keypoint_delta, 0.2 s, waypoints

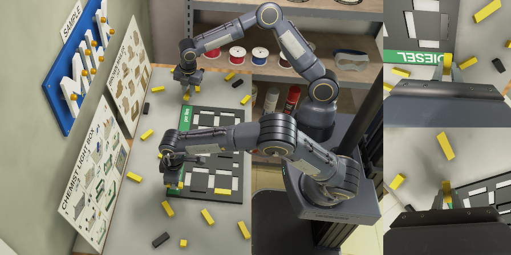R -9 1052 1058, 0 100 0, 94 0 -35, 19. L -52 1051 619, -1 100 0, -14 0 -99, 19. Base. Camera 2008, 0 77 64, 100 -1 0

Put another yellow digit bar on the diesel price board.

R511500468508500496492500506 L530500546502500511498499494
